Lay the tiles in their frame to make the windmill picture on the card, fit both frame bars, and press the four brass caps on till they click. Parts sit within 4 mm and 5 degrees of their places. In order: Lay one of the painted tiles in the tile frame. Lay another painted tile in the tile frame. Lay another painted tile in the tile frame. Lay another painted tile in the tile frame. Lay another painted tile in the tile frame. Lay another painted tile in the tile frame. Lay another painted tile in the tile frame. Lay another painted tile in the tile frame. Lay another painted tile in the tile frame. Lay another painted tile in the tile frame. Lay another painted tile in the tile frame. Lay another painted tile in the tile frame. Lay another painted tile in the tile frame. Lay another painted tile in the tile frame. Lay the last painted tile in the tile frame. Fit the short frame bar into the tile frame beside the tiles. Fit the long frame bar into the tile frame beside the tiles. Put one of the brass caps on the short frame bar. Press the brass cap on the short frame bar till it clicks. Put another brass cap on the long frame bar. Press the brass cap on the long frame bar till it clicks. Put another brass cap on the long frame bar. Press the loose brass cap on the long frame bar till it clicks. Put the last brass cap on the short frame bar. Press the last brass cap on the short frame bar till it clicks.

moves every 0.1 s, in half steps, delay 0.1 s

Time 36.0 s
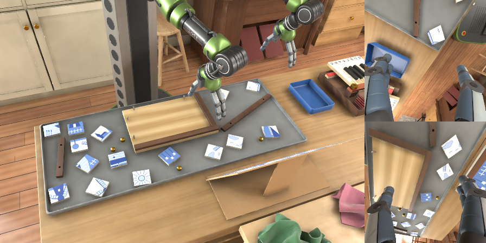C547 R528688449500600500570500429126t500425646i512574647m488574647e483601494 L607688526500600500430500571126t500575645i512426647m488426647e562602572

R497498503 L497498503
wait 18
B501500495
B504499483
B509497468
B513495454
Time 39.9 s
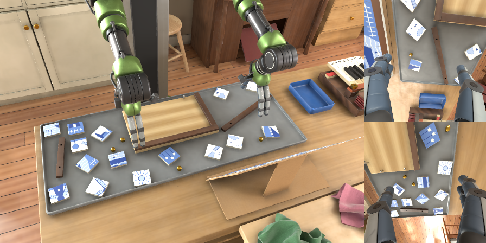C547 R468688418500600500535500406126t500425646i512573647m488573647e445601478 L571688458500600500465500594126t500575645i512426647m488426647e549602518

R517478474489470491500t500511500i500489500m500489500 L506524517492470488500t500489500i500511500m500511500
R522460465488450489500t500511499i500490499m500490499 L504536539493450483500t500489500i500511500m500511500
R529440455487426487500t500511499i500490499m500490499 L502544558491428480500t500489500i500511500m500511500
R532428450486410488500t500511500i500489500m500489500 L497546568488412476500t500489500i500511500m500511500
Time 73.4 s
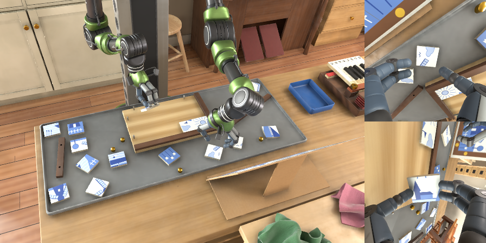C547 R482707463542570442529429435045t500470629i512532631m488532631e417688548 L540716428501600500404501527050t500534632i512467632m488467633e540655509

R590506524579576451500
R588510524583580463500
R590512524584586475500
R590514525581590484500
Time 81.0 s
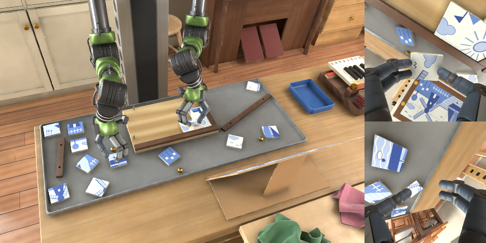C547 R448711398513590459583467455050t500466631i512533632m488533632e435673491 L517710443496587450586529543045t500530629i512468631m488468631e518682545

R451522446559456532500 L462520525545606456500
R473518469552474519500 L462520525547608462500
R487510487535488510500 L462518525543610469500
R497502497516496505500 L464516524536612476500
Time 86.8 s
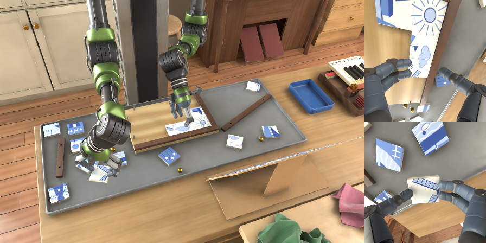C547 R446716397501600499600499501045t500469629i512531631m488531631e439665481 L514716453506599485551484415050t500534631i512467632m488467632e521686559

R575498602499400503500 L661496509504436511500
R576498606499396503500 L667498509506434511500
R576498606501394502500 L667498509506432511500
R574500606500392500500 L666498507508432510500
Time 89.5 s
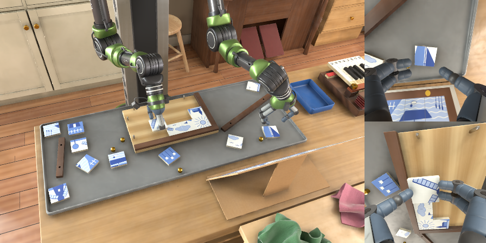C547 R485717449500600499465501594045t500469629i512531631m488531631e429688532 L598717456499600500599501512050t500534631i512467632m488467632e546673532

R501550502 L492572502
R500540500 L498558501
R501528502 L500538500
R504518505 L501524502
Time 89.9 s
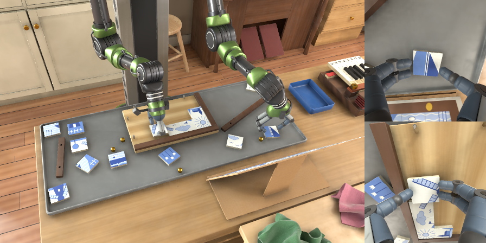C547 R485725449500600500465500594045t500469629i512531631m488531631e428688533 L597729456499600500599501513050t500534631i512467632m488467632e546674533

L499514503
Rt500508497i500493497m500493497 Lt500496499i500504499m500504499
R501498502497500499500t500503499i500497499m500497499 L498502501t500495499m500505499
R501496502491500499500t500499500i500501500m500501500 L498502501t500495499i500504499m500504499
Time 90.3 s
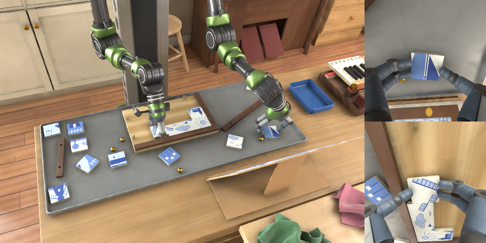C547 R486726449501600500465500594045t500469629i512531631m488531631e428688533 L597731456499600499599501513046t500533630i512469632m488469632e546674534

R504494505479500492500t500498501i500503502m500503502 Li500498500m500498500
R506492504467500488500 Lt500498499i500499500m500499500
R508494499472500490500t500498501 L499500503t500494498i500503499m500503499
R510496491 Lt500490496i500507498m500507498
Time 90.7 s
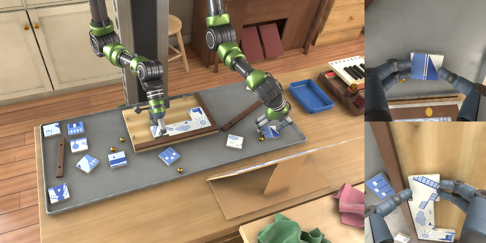C547 R486725449505599487465514593049t500467630i512533632m488533633e424688538 L597731456499600499599501513045t500530629i512468632m488468632e546674534

R510498484495500497500 L498498501t500489495i500508497m500508497
R509500482 L498496501
R505500488 L498494501
R501498496 L499492503m500509497
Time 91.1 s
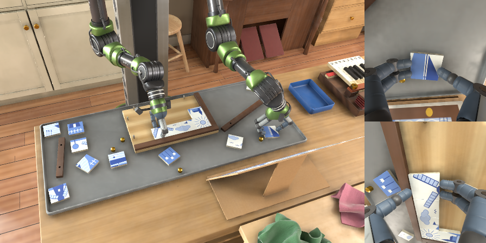C547 R488725446506598483466518592051t500467630i512535633m488535633e424688538 L597731456499600500599501513045t500530629i512468631m488468631e545674534

R497490503 L501490502i500509497
R496482506i500498500m500498500 L501488502
R494472508 L500480500
R494466508t500499501 L498468501
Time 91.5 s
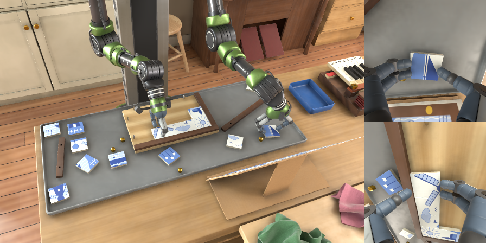C547 R488723447507598483466518592050t500467630i512534633m488534633e424688538 L597729456499600499599501513045t500530629i512468631m488468631e546674534

R496466506m500499499 L499454503
R497472505i500500499 L499444503
R499482503 L499444503
R499492503 L498452501
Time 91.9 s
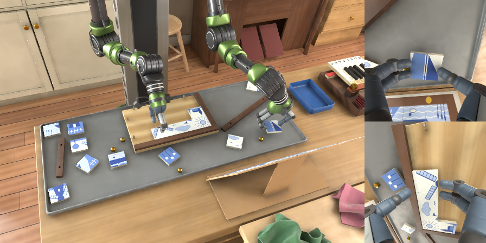C547 R487718447507598483466519592051t500466631i512533632m488533632e424688538 L597720456499600499599501513045t500530629i512468631m488468631e546674533

L498468501
hold
L499494503
R499498503
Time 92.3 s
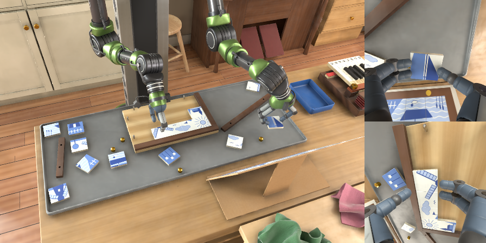C547 R487717447507598483466518592051t500466631i512533632m488533632e424688538 L597716456499600499599501513045t500530629i512468631m488468631e546674533

hold
L499498503499500498500
R492498501500504500500 L495494504492496496500
R479496500502508499500 L487490504485488492500
R446494503503518497500 L469484508474468490500
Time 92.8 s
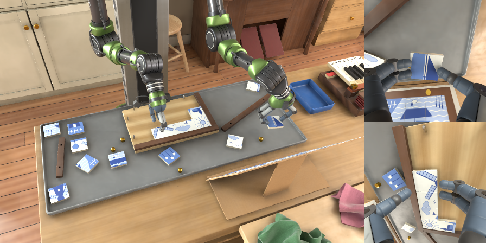C547 R486717447506598483468518593051t500466631i512533632m488533632e424688538 L597716457501600495599500515045t500530629i512468631m488468631e545675535

R409492504505532496500 L449482512463448489500
R369494505509548495500 L428476517448426494500
R341496503511560494500 L412474520437412501500
R327498504511568494500 L406474520433406513500
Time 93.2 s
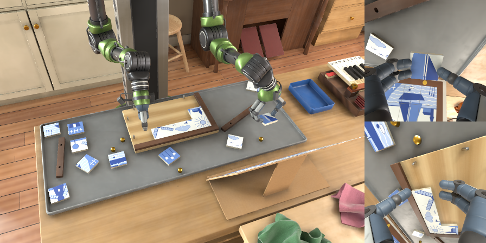C547 R466716448506599486493514599051t500466631i512533632m488533632e420688545 L586712458513594469585506553045t500530629i512468631m488468631e537681545

R323498505511572496500 L404478521433406528500
R321498505511576496500 L406482520431410541500
R320500503512578498500 L406484520433416551500
R320500503512580498500 L406488520440422561500
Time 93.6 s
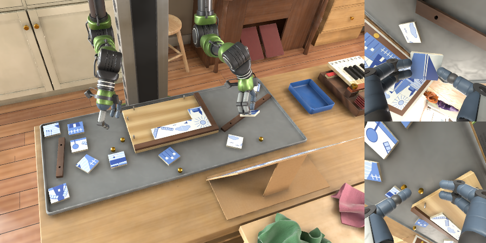C547 R434716449505600491538506592051t500466631i512533632m488533632e420688550 L569708461521578441540548578045t500530629i512468631m488468631e531686559

R320500503513582500500 L405490518449428571500
R320498503511582501500 L404496516463432579500
R325500504511578503500 L404498516473434586500
R341498503509568503500 L406502516489434590500
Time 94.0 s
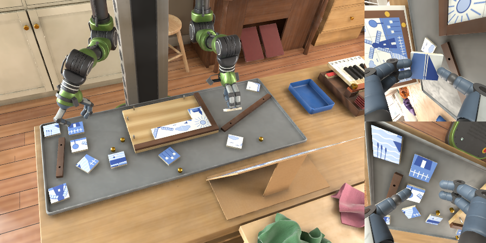C547 R402716449503600497577500563051t500466631i512533632m488533632e423688544 L552707464517569430478572566045t500530629i512468631m488468631e528688569

R368498503508558504500 L406504514504432589500
R409498504506540504500 L405510512519430586500
R448498502504522505500 L405514512531426582500
R477498501 L405516512539422576500
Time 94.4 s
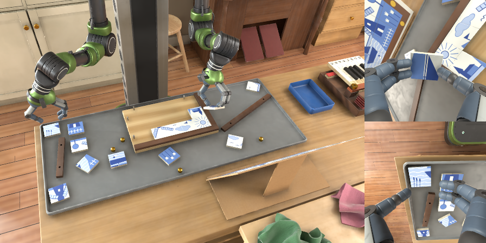C547 R383716450502600500592498540051t500466631i512533632m488533632e421688536 L535709466507581442421540546045t500530629i512468631m488468631e528688569

R492498501501504502500 L405516512543418568500
L404520510551412555500
L406522507558410542500
L416522506555418528500
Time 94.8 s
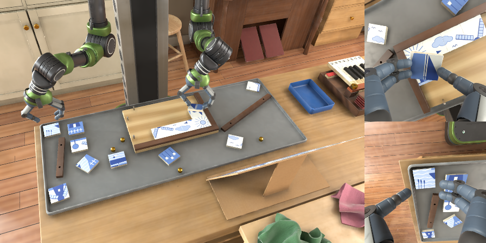C547 R382716450501600500593499538051t500466631i512533632m488533632e421688535 L520712469501594467400504508045t500530629i512468631m488468631e527688567

L428520506545430517500
L451516505536452507500
L472512503528470502500
L488504502516486499500
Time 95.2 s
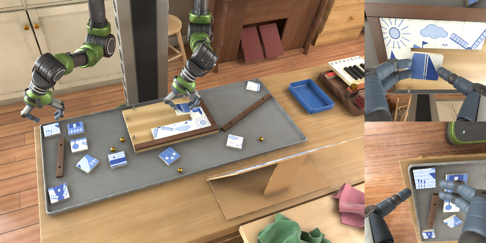C547 R382716450501600500592499538051t500466631i512533632m488533632e421688535 L508716470500600497405499467045t500530629i512468631m488468631e525686560

hold
hold
hold
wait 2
R503498501 L503500501
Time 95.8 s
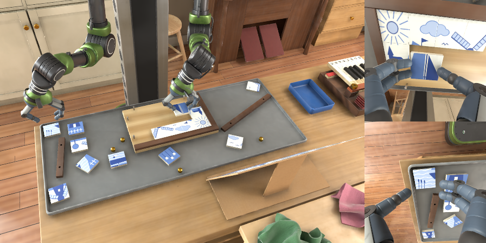C547 R382716450501600500592499538051t500466631i512533632m488533632e421688535 L507716470501600500406500465045t500530629i512468631m488468631e525686559

L505500503
hold
hold
hold
R503530503500498500500 L498520501501500502500
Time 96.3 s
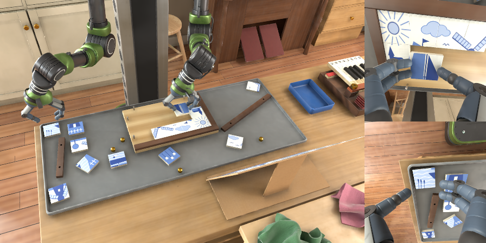C547 R383716450501600500592499538051t500466631i512533632m488533632e421688535 L508717470501600500406500465045t500530629i512468631m488468631e525686559

R505562503 L495540497
R505572503 L496548499503498501500
R503558501 L497540499
R501538502 L501528497
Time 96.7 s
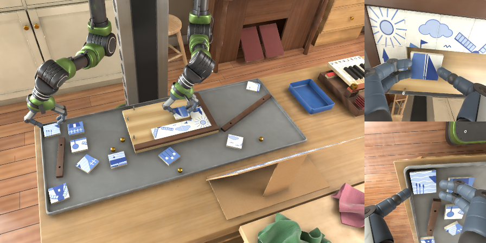C547 R383726450501600501592499539051t500466631i512533632m488533632e421688538 L507723470500600501406500465045t500530629i512468631m488468631e525686560

R501524502 L503518497498500501500
R501514502 L503508497
R501508502t500504499i500495499m500496499 Lt500492497i500507497m500507497
Rt500505499 L500498500501500497500t500497499i500502499m500502499
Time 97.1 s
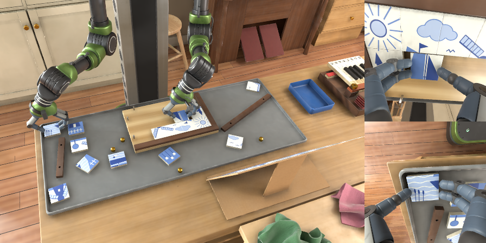C547 R383730450501600500592499539050t500466631i512533632m488533632e422688538 L507726469500600501406500465045t500530629i512468631m488468631e525686560

R501506502500500500500i500495499m500496499 L498496501502500493500t500501500i500499501m500499501
Ri500501500m500501500 L491494499506502481500t500502500i500498503m500498503
R501504504t500502499i500500499m500500499 L489492497510502472500
Rt500506498i500497499m500497499 L489496499509502476500t500503502i500501500m500501500
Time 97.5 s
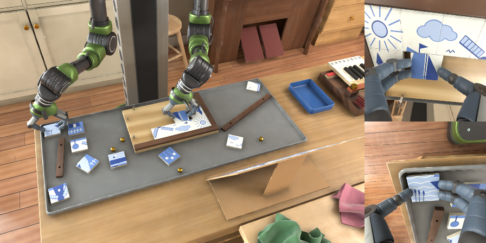C547 R383730450500600500592500539045t500469629i512531631m488531631e422688539 L507726469504600502406505465046t500531629i512467632m488467632e525686558

R501502504t500503499i500498500m500498500 L498500501i500501499m500501499
R501498504t500504499i500497499m500497499 L510500505501500496500
Rt500505499i500496499m500496499 L520500508
R501496504 L522500510
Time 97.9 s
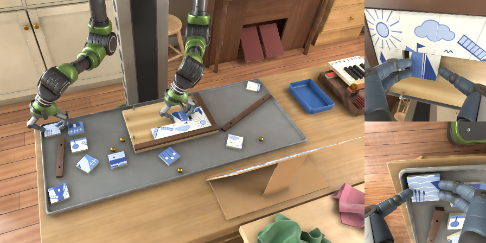C547 R383730450500600500592500539045t500469629i512532631m488532631e422688539 L507726469515599506407516466049t500534631i512468633m488468633e523685556

R501494502t500506498i500495498m500495498 L521498508
R501492502 L514498506
R501488502t500507497i500494498m500494498 Lt500501500
R503480501 L499492503
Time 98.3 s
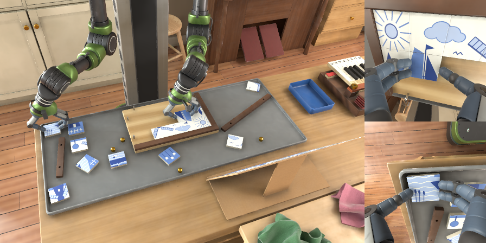C547 R383730450501600500592499539045t500469629i512531631m488531631e422688539 L510726470515599506407516466049t500534631i512467633m488467633e524686557

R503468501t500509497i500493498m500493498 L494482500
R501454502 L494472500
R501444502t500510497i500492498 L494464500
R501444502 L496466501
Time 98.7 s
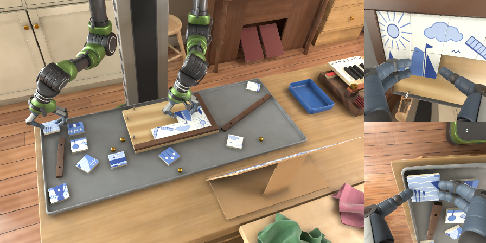C547 R383725450501600500592499539045t500469629i512531631m488531631e421688538 L509723469515599506407516466050t500535631i512467633m488467633e524685556

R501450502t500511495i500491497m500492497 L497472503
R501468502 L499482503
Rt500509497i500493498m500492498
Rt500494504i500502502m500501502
